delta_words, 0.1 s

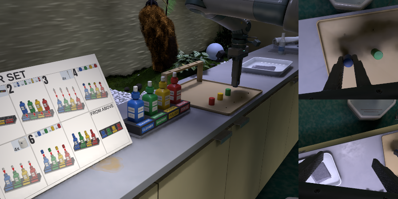R 667 150 1608, 0 100 0, -86 0 -52, 128. L 404 413 1462, 0 100 0, -60 0 -80, 23. Base. Camera 458, 0 32 95, 100 -1 0

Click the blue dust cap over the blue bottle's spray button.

R right 0 L left 23 up 41 near 23 tipaway 0 close 23 B500500500
